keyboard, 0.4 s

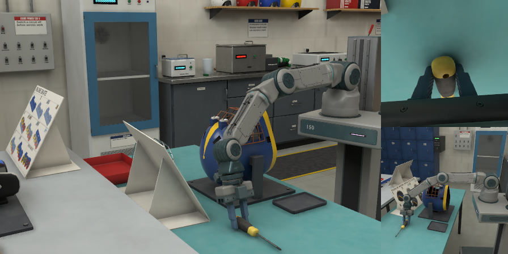R 144 575 1224, 16 95 -26, 85 1 53, 33. Base. Camera 1331, 0 22 98, 100 1 0

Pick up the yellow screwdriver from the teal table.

> a27 r58 w4 i12 q8 j11 x8
